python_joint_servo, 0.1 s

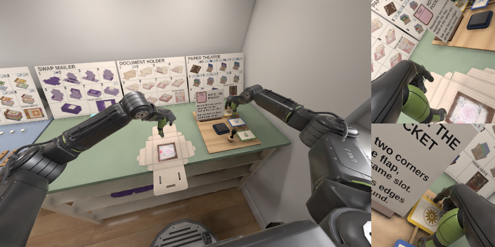R joints 74 52 -78 62 75 -48 12, 643 -416 823, 1 1 -100, 100 0 1, 53, tips 14 0 124, 15 93 125, 6 43 74, -10 40 66, -21 39 59. L joints 72 23 -67 103 54 -79 38, 496 -15 907, 0 -1 -100, -82 58 0, 40, tips 15 -9 124, 15 -85 125, 6 -44 74, -10 -40 66, -21 -39 60. Torso joints 343. Base. Head -12 44. Camera 103 -19 1315, 70 -15 -70, -21 -98 0
right.servo_j([1.296, 0.907, -1.363, 1.073, 1.305, -0.837, 0.209])
right.gripper.move(0.053)
right.move_thumb(0.014, 0.000, 0.124)
right.move_index(0.015, 0.093, 0.125)
right.move_middle(0.006, 0.043, 0.074)
right.move_ring(-0.010, 0.040, 0.066)
right.move_little(-0.021, 0.039, 0.059)
left.servo_j([1.250, 0.395, -1.167, 1.803, 0.936, -1.381, 0.667])
left.gripper.move(0.040)
left.move_thumb(0.015, -0.009, 0.124)
left.move_index(0.015, -0.085, 0.125)
left.move_middle(0.006, -0.044, 0.074)
left.move_ring(-0.010, -0.040, 0.066)
left.move_little(-0.021, -0.039, 0.060)
torso.move(0.343)
base.move(0.000, 0.000, 0.000)
head.move(-0.211, 0.769)

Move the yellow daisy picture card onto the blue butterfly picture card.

right.servo_j([1.297, 0.910, -1.362, 1.079, 1.303, -0.839, 0.211])
right.gripper.move(0.039)
right.move_thumb(0.016, 0.011, 0.125)
right.move_index(0.016, 0.083, 0.126)
right.move_middle(0.006, 0.043, 0.071)
right.move_ring(-0.010, 0.040, 0.063)
right.move_little(-0.021, 0.039, 0.057)
left.move_thumb(0.015, -0.010, 0.124)
left.move_index(0.015, -0.086, 0.125)
left.move_ring(-0.010, -0.041, 0.066)
left.move_little(-0.022, -0.039, 0.059)
